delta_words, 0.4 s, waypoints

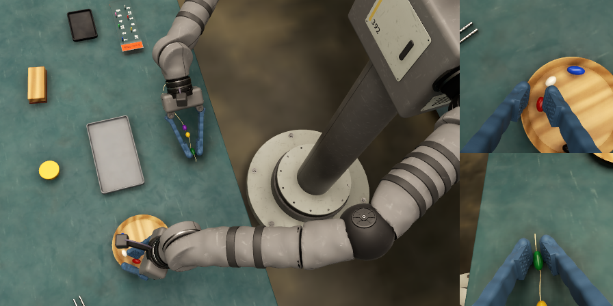R 27 1183 504, 25 62 -74, -95 -1 -32, 10. L -107 1159 214, -47 88 5, 27 9 96, 17. Camera 1203, 9 92 39, 99 -10 0

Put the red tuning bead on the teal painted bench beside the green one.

R left 5 up 5 away 16 tipnear 2 tipright 1 close 3 L right 1 up 2 away 4 tipaway 5 tipright 1
